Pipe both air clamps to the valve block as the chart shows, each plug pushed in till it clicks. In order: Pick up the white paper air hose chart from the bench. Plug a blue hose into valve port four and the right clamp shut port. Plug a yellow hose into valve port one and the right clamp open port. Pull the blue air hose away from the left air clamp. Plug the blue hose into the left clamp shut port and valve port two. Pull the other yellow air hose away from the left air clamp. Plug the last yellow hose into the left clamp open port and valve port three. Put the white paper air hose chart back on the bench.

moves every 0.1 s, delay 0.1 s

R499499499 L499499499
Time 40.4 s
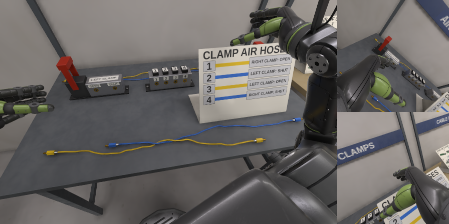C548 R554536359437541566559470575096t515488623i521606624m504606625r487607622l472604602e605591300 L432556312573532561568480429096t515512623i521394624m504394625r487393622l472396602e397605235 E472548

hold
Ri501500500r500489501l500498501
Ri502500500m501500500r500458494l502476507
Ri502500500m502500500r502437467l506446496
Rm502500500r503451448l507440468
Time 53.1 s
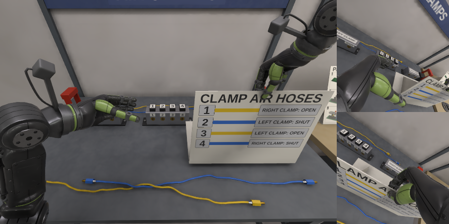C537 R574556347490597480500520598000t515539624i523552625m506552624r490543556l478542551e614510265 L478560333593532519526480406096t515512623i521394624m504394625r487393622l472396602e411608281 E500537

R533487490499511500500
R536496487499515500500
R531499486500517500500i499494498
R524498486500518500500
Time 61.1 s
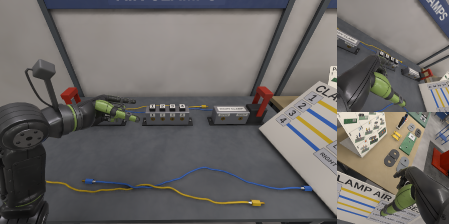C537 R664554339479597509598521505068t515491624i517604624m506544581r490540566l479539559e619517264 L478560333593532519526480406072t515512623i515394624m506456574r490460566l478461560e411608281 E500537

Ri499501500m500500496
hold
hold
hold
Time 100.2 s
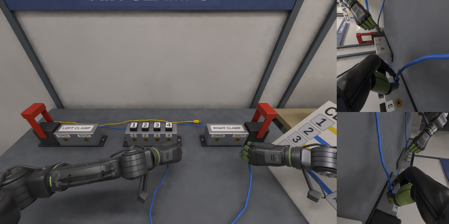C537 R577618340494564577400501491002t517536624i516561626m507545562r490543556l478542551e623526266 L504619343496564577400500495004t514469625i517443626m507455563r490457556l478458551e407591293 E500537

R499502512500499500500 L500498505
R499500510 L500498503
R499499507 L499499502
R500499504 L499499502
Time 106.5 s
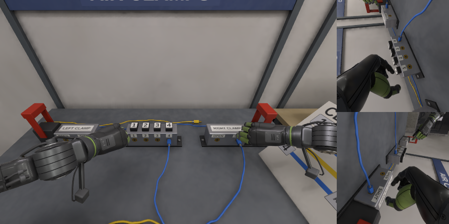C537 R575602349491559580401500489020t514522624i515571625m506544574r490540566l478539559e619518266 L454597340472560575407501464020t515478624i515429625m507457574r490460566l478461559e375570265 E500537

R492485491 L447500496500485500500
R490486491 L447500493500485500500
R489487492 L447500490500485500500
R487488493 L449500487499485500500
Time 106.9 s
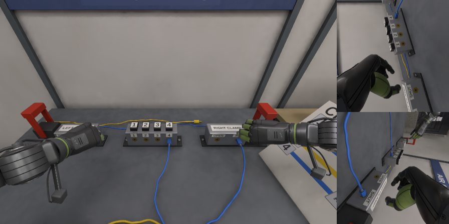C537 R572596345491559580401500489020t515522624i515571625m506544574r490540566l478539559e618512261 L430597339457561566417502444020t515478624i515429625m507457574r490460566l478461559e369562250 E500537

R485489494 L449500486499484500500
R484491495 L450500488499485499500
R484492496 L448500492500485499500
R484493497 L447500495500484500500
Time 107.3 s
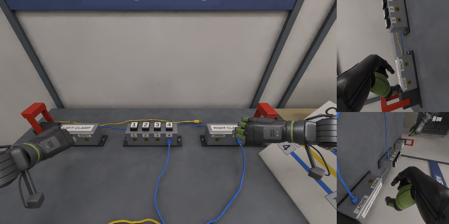C537 R566592343491559580401500489020t515522624i515571625m506544574r490540566l478539559e617511259 L407598333444562554432502427020t515478624i515429625m507457574r490460566l478461559e368553235 E500537

R483493497 L447500497499484500500
R483493497 L447500498499485500500e501495487
R483494497 L447500498499485500500
R484494497 L447500498500485499500
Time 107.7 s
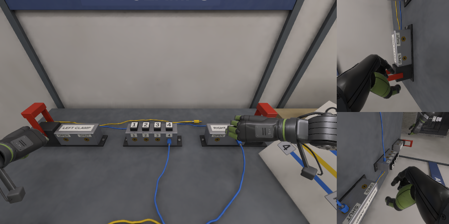C537 R558589342491559580401500489020t515522624i515571625m506544574r490540566l478539559e618511258 L384598331433563540450501413020t515478624i515429625m507457574r490460566l478461559e368548227 E500537

R484493497 L447500498500485499500
R484492497 L446500498499484500500
R483493497500500501500 L447500498499485500500
R483494498 L447500498499485500500
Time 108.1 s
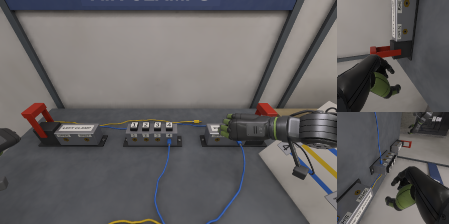C537 R551586340491559580401500489020t515522624i515571625m506544574r490540566l478539559e620514259 L360599330427564523471501404020t515478624i515429625m507457574r490460566l478461559e369547226 E500537

R485494498 L450499498500486500500
R491496498 L470499499500491500500
L491499500
L501498500
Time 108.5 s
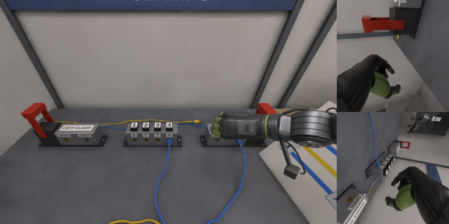C537 R545584340491559580401500489020t515522624i515571625m506544574r490540566l478539559e624521260 L341599329424565508490500401020t515478624i515429625m507457574r490460566l478461559e369548228 E500537

hold
hold
hold
L501499500
R502500501 L502499501
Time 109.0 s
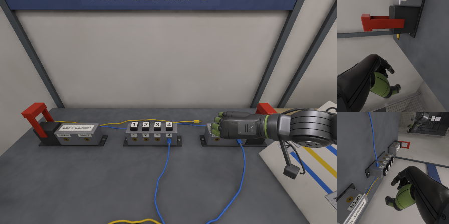C537 R545584340491559580401500489020t515522624i515571625m506544574r490540566l478539559e624521260 L340599329424564508490500401020t515478624i515429625m507457574r490460566l478461559e368548228 E500537

hold
hold
R501499499500501500500
hold
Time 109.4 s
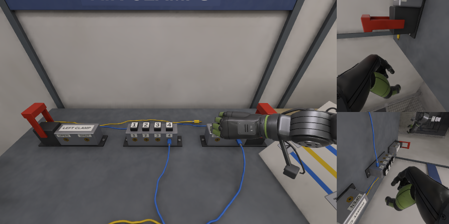C537 R545584340491559580401500489020t515522624i515571625m506544574r490540566l478539559e624521260 L341599329424564508490500401020t515478624i515429625m507457574r490460566l478461559e368549228 E500537

B497499500
B488495500
B474489500
B461484500
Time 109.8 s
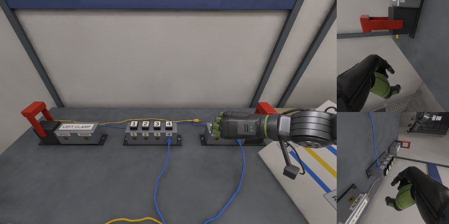C538 R546585339492560580401500490020t515522624i515571625m506544574r490540566l478539559e626522257 L341600328424565508490499401020t515478624i515429625m507457574r490460566l478461559e370548225 E500537

R504497493 B452480500
B446478500
B444477500
B447478500
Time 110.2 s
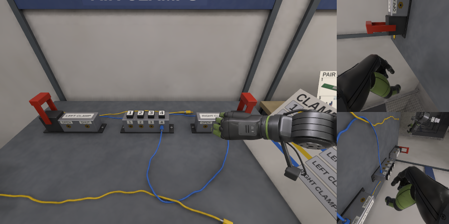C537 R545584339491559581401500490020t515522624i515571625m506544574r490540566l478539559e624523263 L341599329424564508490500401020t515478624i515429625m507457574r490460566l478461559e367548231 E500537

B453480500
L500500502 B461484500
B473489500
B487495500
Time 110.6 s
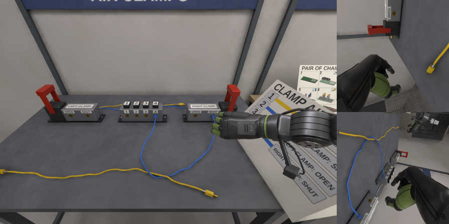C537 R545584340491559581401500490020t515522624i515571625m506544574r490540566l478539559e623523263 L340599330424564508490501401020t515478624i515429625m507457574r490460566l478461559e367549231 E500537

hold
hold
hold
hold
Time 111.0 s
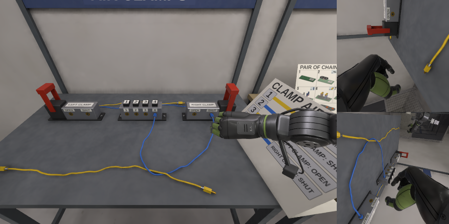C537 R545585340491559580401500490020t515522624i515571625m506544574r490540566l478539559e625522260 L341600330424565508490500401020t515478624i515429625m507457574r490460566l478461559e369549228 E500537

hold
hold
hold
hold
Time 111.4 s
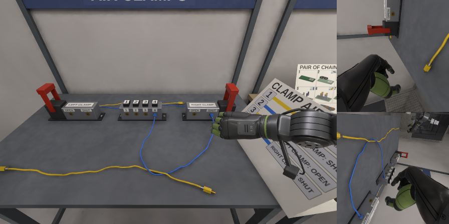C537 R545584340491559580401500490020t515522624i515571625m506544574r490540566l478539559e624523260 L341599330424564508490500401020t515478624i515429625m507457574r490460566l478461559e368549228 E500537

hold
R502499500
R505499500500501500500
R510499500500503499500
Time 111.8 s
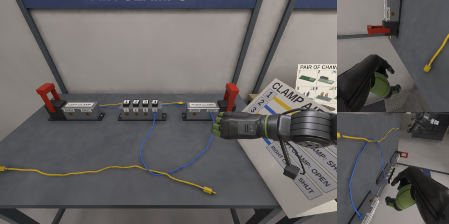C537 R546584340491559580401500490020t515522624i515571625m506544574r490540566l478539559e624522260 L341599329424564508490500401020t515478624i515429625m507457574r490460566l478461559e368548228 E500537

R516498501501505499500
R521498502501506499500
R526498502500508499500
R529498501500510499500
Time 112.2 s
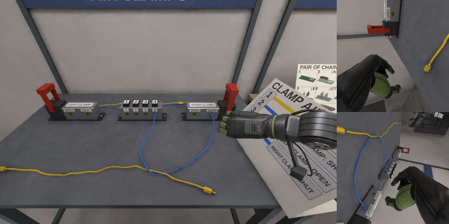C537 R553584341498558581400501497020t515522624i515571625m506544574r490540566l478539559e626524256 L341599329424564508490500401020t515478624i515429625m507457574r490460566l478461559e368548228 E500537

R531499499500511500500
R532501498500511500500e510515478
R531502498499511501500e509515479
R529504497499511502500e509520480
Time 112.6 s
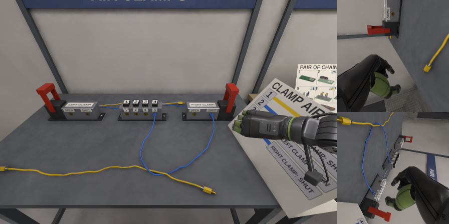C537 R566584341511558580401501513020t515522624i515571625m506544574r490540566l478539559e631529247 L341599329424564508490500401020t515478624i515429625m507457574r490460566l478461559e368548228 E500537

R525507496498511502500e510526482
R520509495497510503500e508530486
R514510496497508504500e507532489
R507511497497506504500e506534493
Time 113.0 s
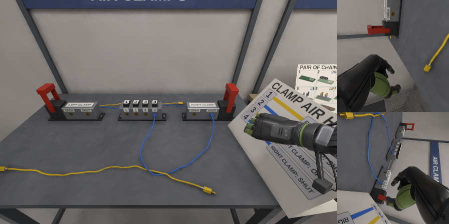C537 R576588339520562576404498527020t515522624i515571625m506544574r490540566l478539559e634540240 L341599329424564508490500401020t515478624i515429625m507457574r490460566l478461559e368548228 E500537

R500512497497505504500e503535500
R493513498496503504500
R487512499496501503500e500534510
R482511500496500503500e498530515
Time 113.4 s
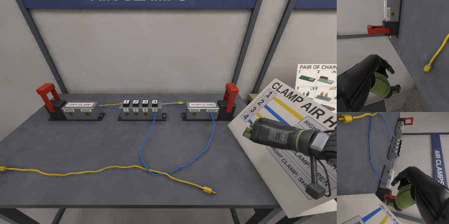C537 R574593338520567572406493533020t515522624i515571625m506544574r490540566l478539559e636554239 L341599329424564508490500401020t515478624i515429625m507457574r490460566l478461559e368549228 E500537

R477507501497498502500e496526519
R474506501498497501500e495523521
R474504501498496500500e494518522
R474502501498495499500e493513524
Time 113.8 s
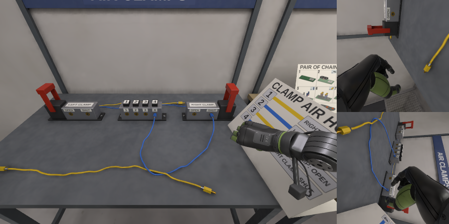C537 R564596338517570569405493530020t515522624i515571625m506544574r490540566l478539559e635566246 L341599329424564508490500401020t515478624i515429625m507457574r490460566l478461559e368549228 E500537

R475501500498495498500e493512523
R476500500499495498500e493508522
R479499500500495498500e493504520
R482499499500496498500e494503517
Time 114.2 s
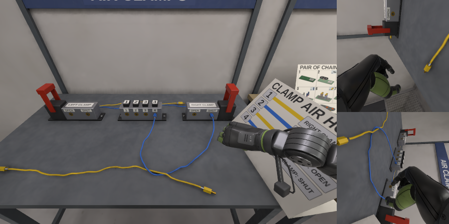C537 R553597338513571569403496523020t515522624i515571625m506544574r490540566l478539559e632571256 L341599329424564508490500401020t515478624i515429625m507457574r490460566l478461559e368548228 E500537

R486499498500496498500e494502514
R490498499500497498500e496500511
R494498499e496500508
R497499499500499499500e499498504
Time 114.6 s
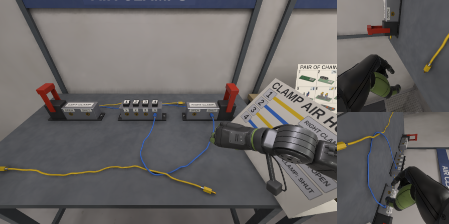C537 R547597338512571570402500518020t515522624i515571625m506544574r490540566l478539559e629572263 L341599329424564508490500401020t515478624i515429625m507457574r490460566l478461559e368549228 E500537

Re499499502
hold
hold
hold
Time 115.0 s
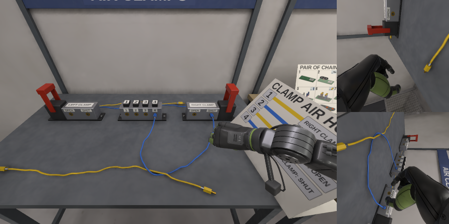C537 R547597338513570570402500517020t515522624i515571625m506544574r490540566l478539559e629571264 L341600329424564508490500401020t515478624i515429625m507457574r490460566l478461559e368548228 E500537

L502499500
L504499499 B500502500
L506498499 B500505500
L507499499 B500507500
L507500500 B500509500
